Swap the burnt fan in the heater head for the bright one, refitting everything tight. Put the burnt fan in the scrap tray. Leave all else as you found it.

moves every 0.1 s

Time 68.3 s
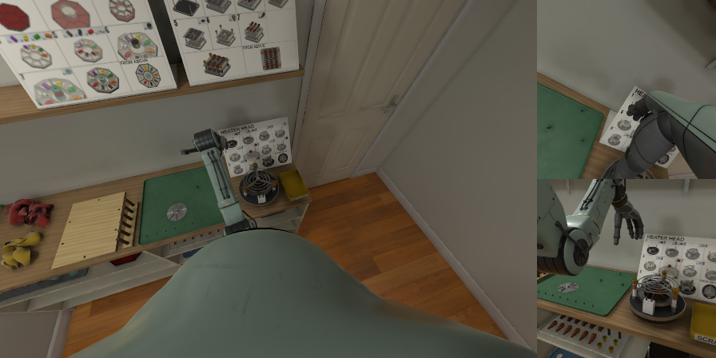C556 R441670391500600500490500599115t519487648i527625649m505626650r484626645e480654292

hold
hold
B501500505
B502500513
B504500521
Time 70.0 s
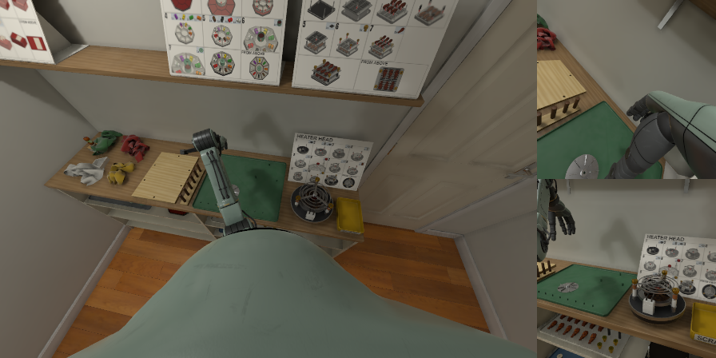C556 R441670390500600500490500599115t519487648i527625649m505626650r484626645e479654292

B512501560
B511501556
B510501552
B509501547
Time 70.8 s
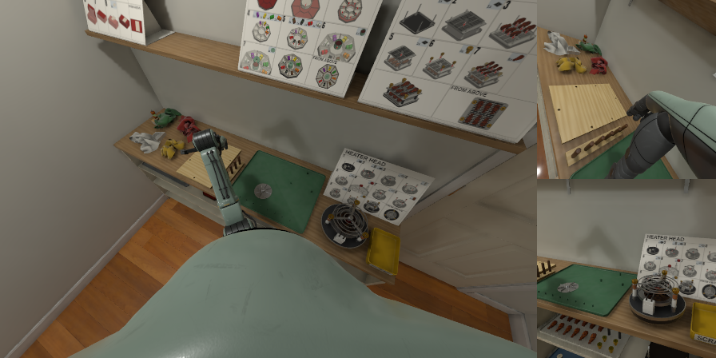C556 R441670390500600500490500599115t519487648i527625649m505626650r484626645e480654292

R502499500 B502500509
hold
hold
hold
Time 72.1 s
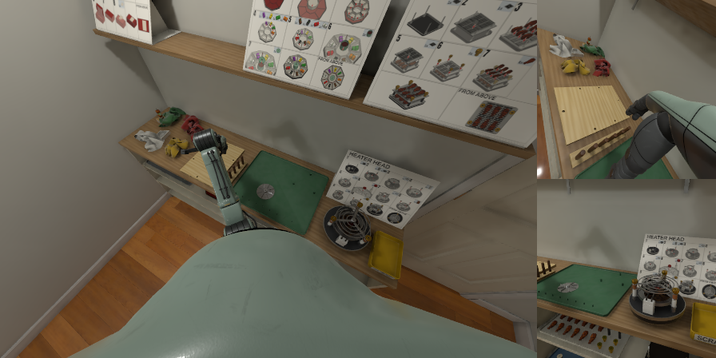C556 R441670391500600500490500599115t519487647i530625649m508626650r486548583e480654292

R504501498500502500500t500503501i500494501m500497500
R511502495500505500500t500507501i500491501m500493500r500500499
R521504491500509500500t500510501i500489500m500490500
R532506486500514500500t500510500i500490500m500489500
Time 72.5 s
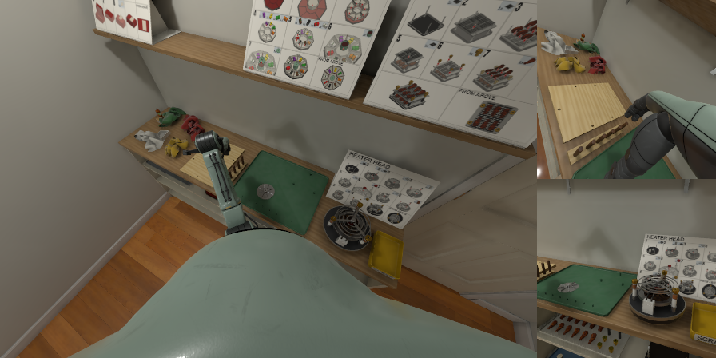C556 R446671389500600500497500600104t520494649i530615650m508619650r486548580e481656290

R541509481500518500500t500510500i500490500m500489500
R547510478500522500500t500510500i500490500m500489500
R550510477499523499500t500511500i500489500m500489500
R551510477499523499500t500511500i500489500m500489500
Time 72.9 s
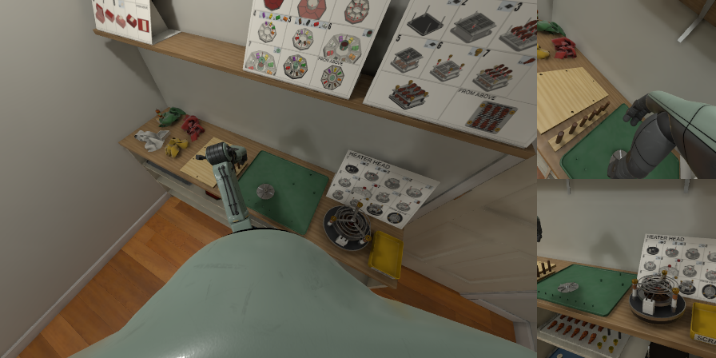C556 R466675380499600500528500596078t520507649i530602650m508605650r486548580e488662280

R552511477499524499500t500511500i500489500m500489500
R552511477499524499500t500510500i500489500m500489500
R552511477500523499500t500510500i500489500m500490500
R552511476500523499500t500509500i500495500m500490500
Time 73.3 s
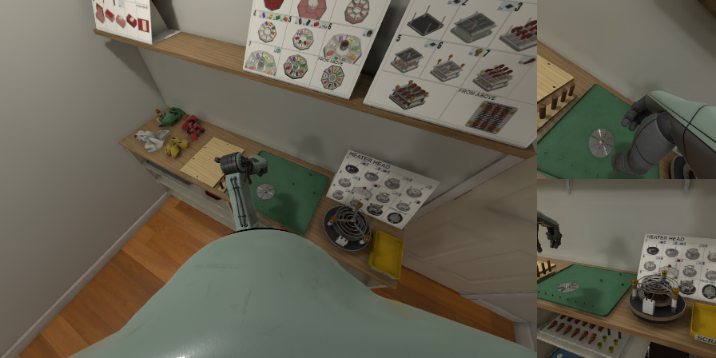C556 R488679370499600501560500580051t520520649i530588650m508591650r486548580e494666271

R552511476499524499500t500509500i500495500m500495500
R551510477499524499500t500508500i500496500m500495500
R551511477499524499500t500503500m500496500
R551511477499524499500m500499500
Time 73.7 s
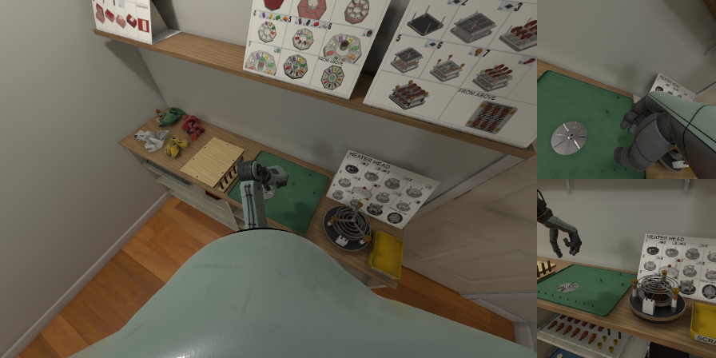C556 R511684359499600501584500554035t520529649i530582650m508583650r486548580e498667264

R552511477499524499500t500507498i500495499m500496499r500500498
R552510477499523499500t500501500i501500500m500499500r500500499
R552510476499523499500t500504499i500498499m500497499
R552511477500524499500t500498501i500502501m500501501r500500501
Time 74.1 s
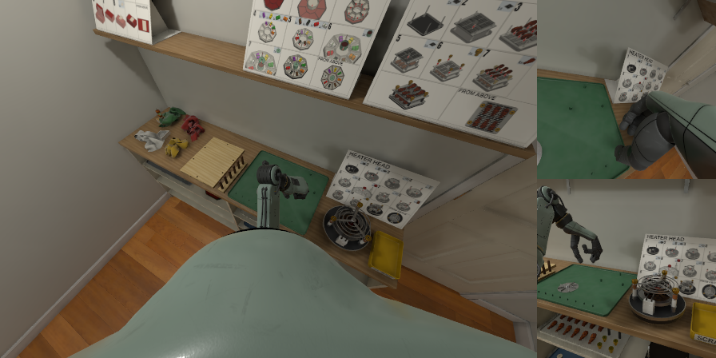C556 R533688349499600500598501522030t520532648i531580650m508581649r486548579e502668261

R551511477500524499500i500501500m500501500
R551510477499524499500
R552510477499524499500i500501500
R552510477499524499500
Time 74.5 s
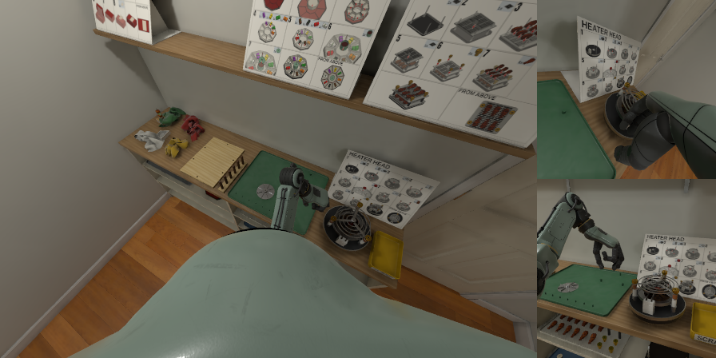C556 R556693339499600500599501486032t520531649i531581650m508582650r486548580e506668262

R549510478499522499500
R544508481500519498500
R535506485500516498500
R524505489499511499500
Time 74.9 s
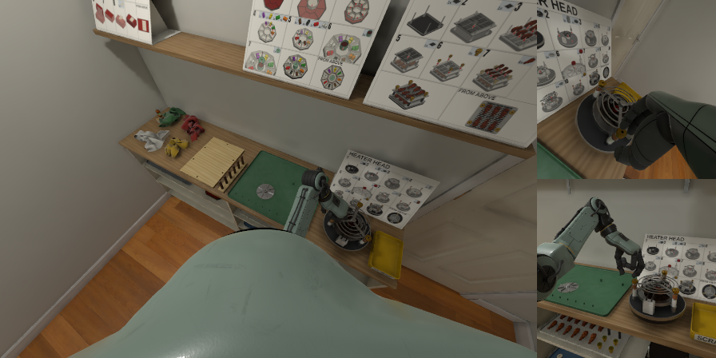C556 R574697331499600501591501458033t520531649i531582650m508582650r486548580e511667265

R513503494499506499500
R505501498
hold
R500500500500500500500
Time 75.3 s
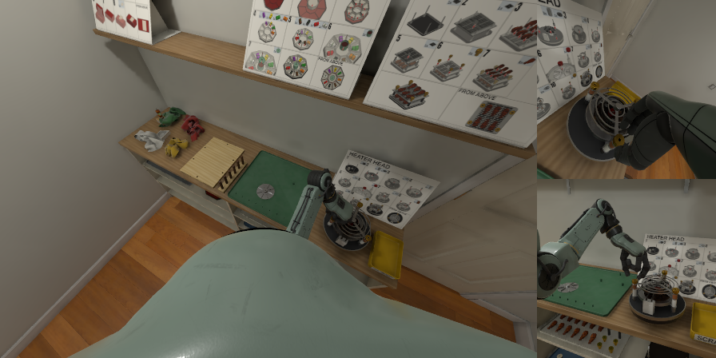C556 R578698329500600500588500453033t520530649i531582650m508582650r486548580e513666266

hold
hold
R502506499
R503512498
R502514498
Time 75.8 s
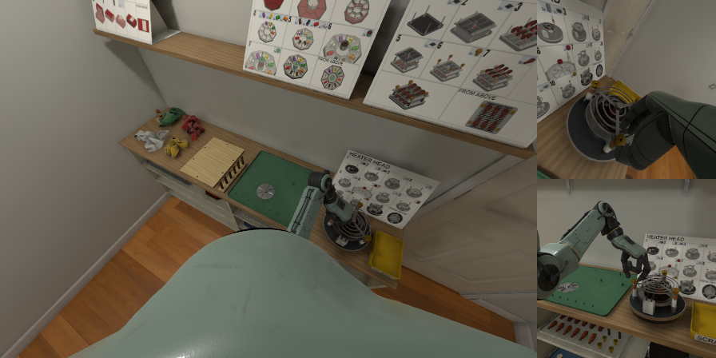C556 R579700329500600500588500453033t520530649i531582650m508582650r486548580e513666266

R501512499
R500507500
hold
hold
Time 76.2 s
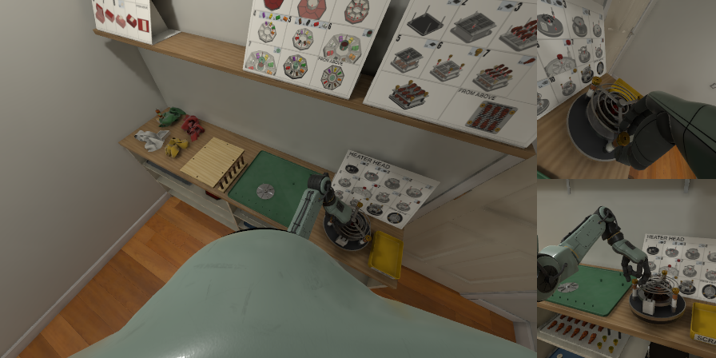C556 R579704328500600500588500453033t520530649i531582650m508582650r486548580e512667265

hold
R500500500
Rt500503500i500498500m500499500
Rt500506500i500494500m500496500
hold
Rt500505500i500494500m500496500
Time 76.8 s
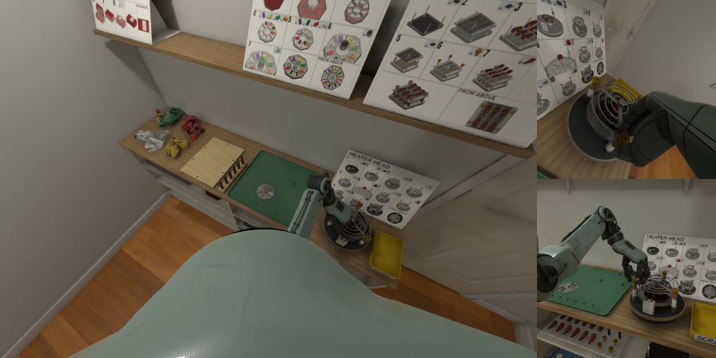C556 R579704329500600500588500453023t520535649i531576650m508578650r486548580e512667265

Rt500500499i500494500m500496500
R500500500500499500500t500499500i500494500m500496501
Ri500499499m500496500
R500500500i500500499m500495500
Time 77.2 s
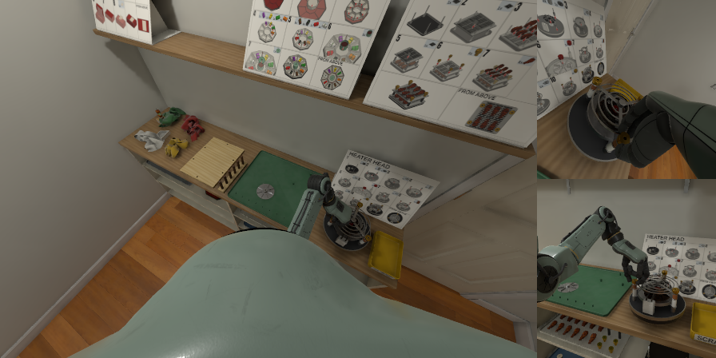C556 R579704329500600500589500454021t519534649i531574650m508574650r486548580e512667265

R500500500500498500500m500494500
R499500500500490500500t500504499i500498499m500499499
R499500500500480500500t501509498i499495499m500498498r500500498
R499500500500470500500t501513497i499493499m499495497r500500496
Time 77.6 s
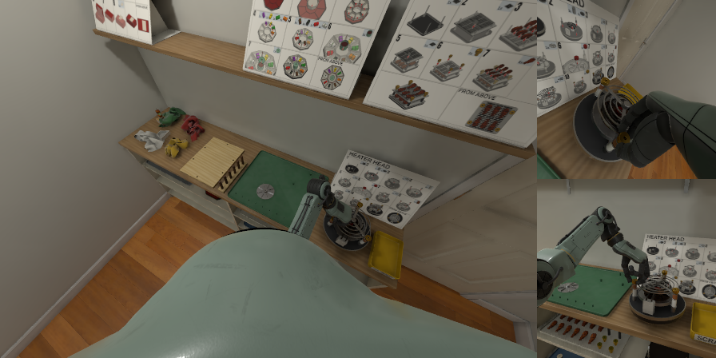C556 R579704329500600499596500474017t520537648i531573650m508573650r486548579e510668260

R500499500501464500500t501514496i499492498m499494497
R500499500501463500500r500500496
R500499500501464499500t499512497r500500497
R500499500501466499500r500500497
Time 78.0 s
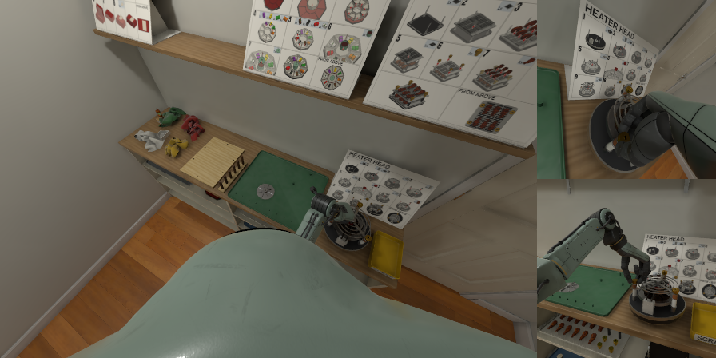C556 R579704329500600499596500529015t521538648i531572650m507572649r486548574e505669249

R500499500501468500500r500501497
R500499500501469500500
R500499500501470500500i498494498r500501497
R500500500500471500500
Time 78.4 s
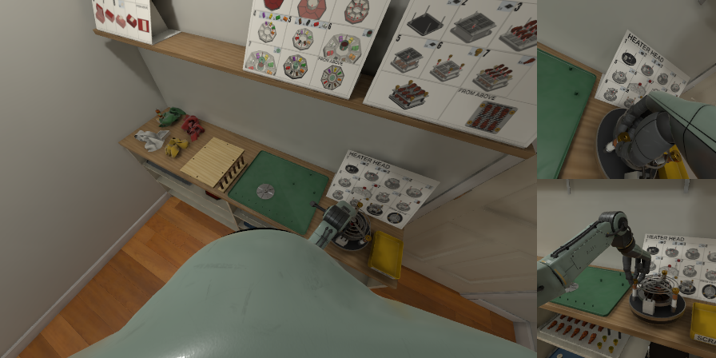C556 R579704329500600500573500569015t520538649i531572650m507572649r486550570e503670245

R501500500500470500500r500501497
R500499500501469500500
R500499500501469500500
R501500500500467500500t499512496r500501499
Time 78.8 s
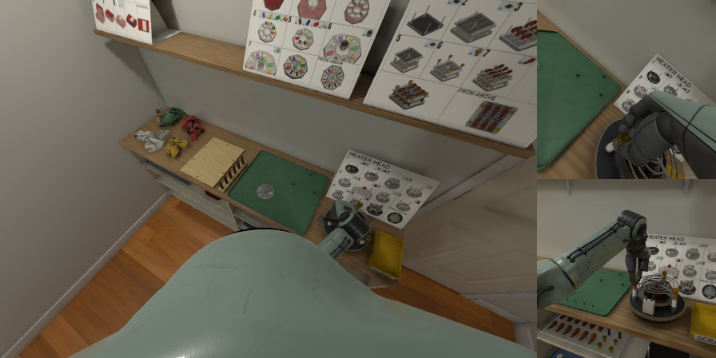C556 R579704328500600500533500594015t520538649i531572650m507572649r486550568e507669247

R501500500500465500500
R500500500500463500500
R500500501499462501500
R501499501499462501500
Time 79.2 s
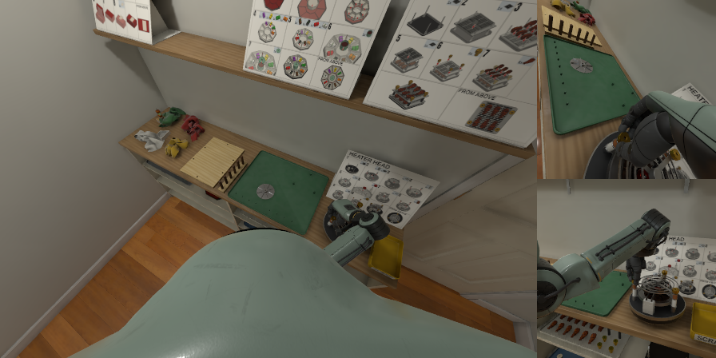C556 R579704329500600500478500597015t520537648i531571650m507572649r486551567e518668254

R501499500499462501500
R500499501499467500500
R500499501499475500500
R500499500499486501500
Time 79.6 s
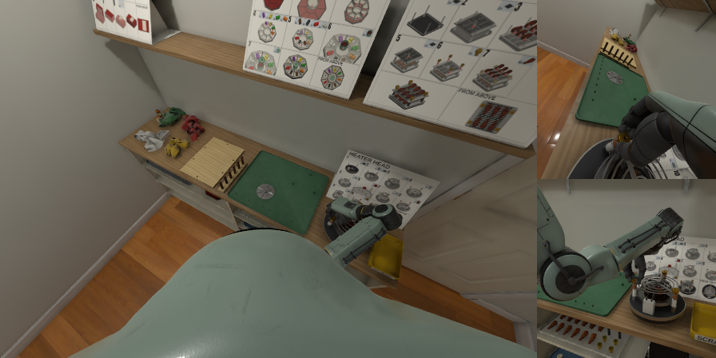C556 R579704328500600501438500579015t520537648i531572650m507572649r486551567e530664261

Rt498512497m501496499
hold
R500500501500500500500t497508498i499495498m501497499
hold
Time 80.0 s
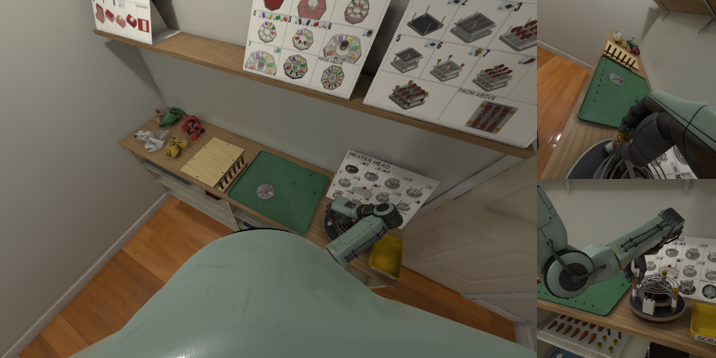C556 R579704329500600500437499578016t519537648i531572649m508572649r486551567e532663263

hold
Rt499507498i499496499m500497499
R500500500499502500500t500502500i500499500m500499500
R500500500499510500500t501500500i500501500m500501500
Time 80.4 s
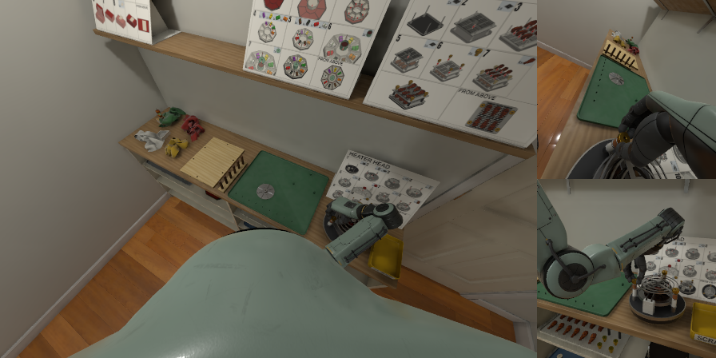C556 R579703329500600500439500580017t519536649i531572650m508573650r486551567e531663262

R500500500500520500500t500499500
R500500500500530500500i500501500m500501500
R500500500500536500500t500499500m500501500
R499500500500539499500t500498500i500502500m500503500
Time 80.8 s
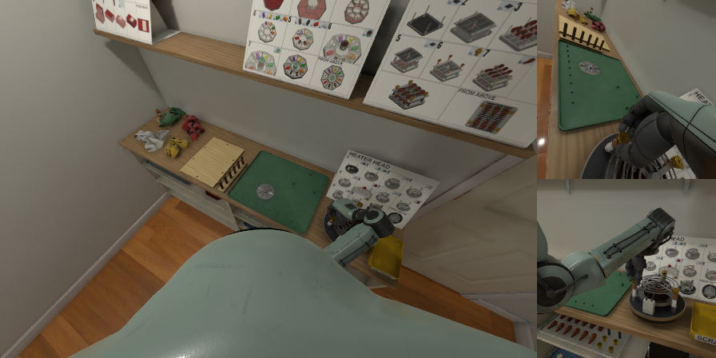C556 R579703329499600500482500598021t519534649i531574650m508574650r486551567e522667256

R498500500500539499500t501495500i499507500m500507500r500499503
R499501499500538499500r500497507
R500501499500536499500t501498500i500504500r500497508
R499500500500534499500t500501500r500498507
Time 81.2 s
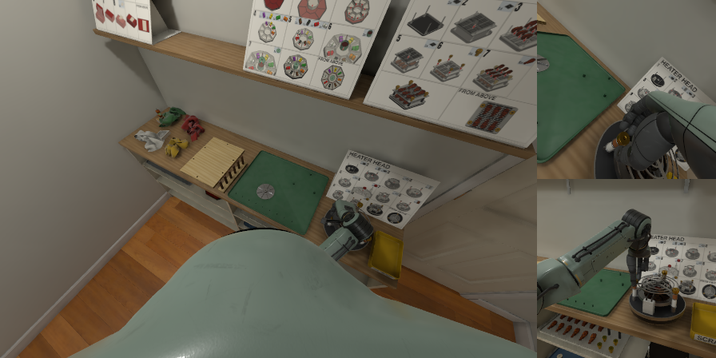C556 R579703329499600500538501593032t519530649i531580650m508581650r486548575e509669249

R499500500500532499500r500500505
R500500500501531499500r500500504
R500500500500531499500
R499500500500530500500r500500501
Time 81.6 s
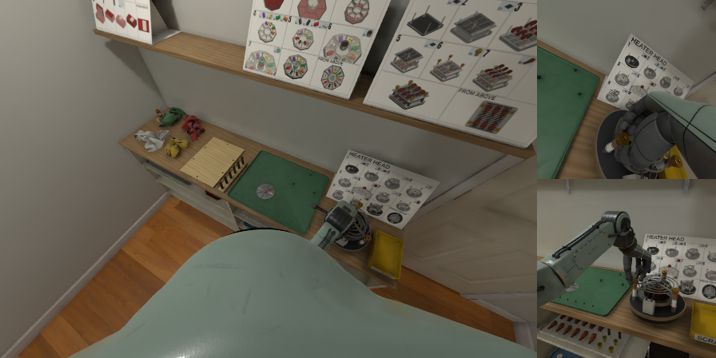C556 R579703329500600500576500565030t519531649i531580650m508581650r486548579e503670245

R499501500500530500500
R500501500499530499500i500501500
R500500501499531500500
R500500501500533500500
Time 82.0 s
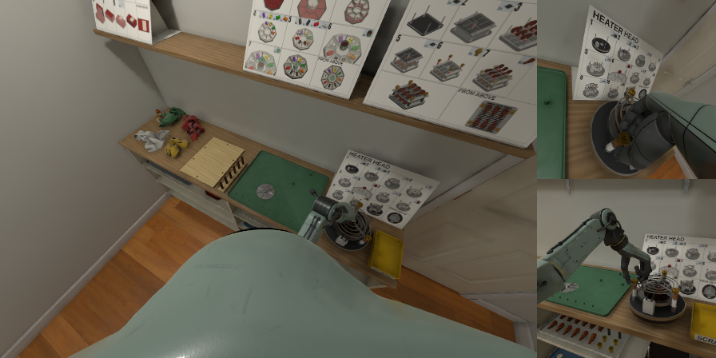C556 R579703329500600501597500523031t519531649i531581650m508581650r486548579e504669247

R500500501500535500500
R499501500499537500500
R500500500499537500500
R500500500499533501500
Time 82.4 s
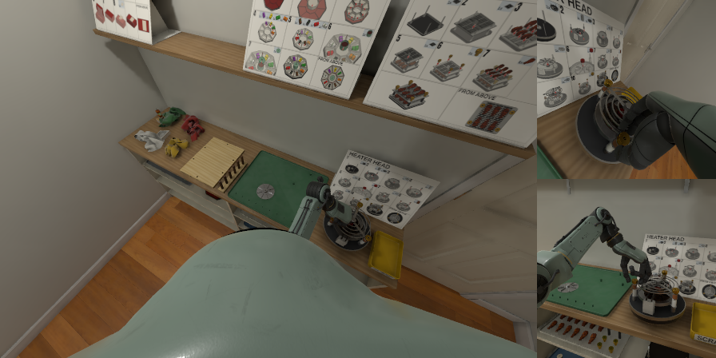C556 R579703329501600501595500469031t519531649i531581650m508581650r486548579e509668258

R500500501499525501500
R500500500499514501500
hold
hold
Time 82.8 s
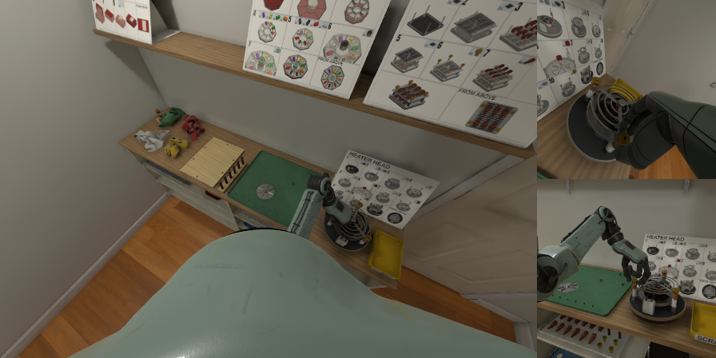C556 R579704328500600501588500452031t519531649i531581650m508581650r486548579e512667264

hold
Rt500502500i500499500m500498500
Rt500506500i500495500m500495500
hold
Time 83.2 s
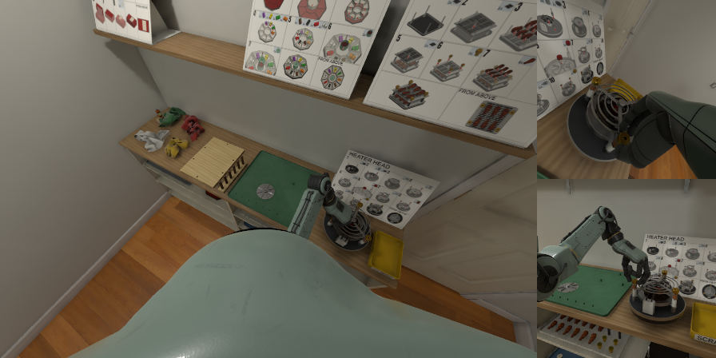C556 R579704328500600500588500453025t519535649i531578650m508578650r486548579e512667264

R500500500500499500500t500505500i500495500m500495500
Rt500499500i500495500m500495500
Ri500495500m500495500
R500500500i500495500m500500499
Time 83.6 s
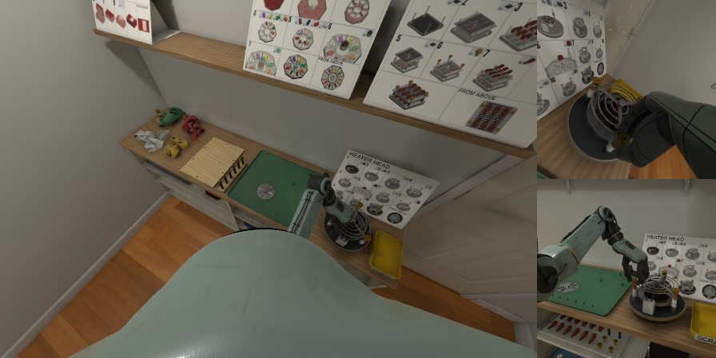C556 R579703329500600500588500453020t519534649i531573650m508573650r486548579e512667264

R500500500500497500500t500504499i500499500m500499499
R499500500500489500500t501511498i499498499m500497499r500501498
R499500500500480500500t501513497i499497499m499495499r500500496
R499500500500471500500i499496498
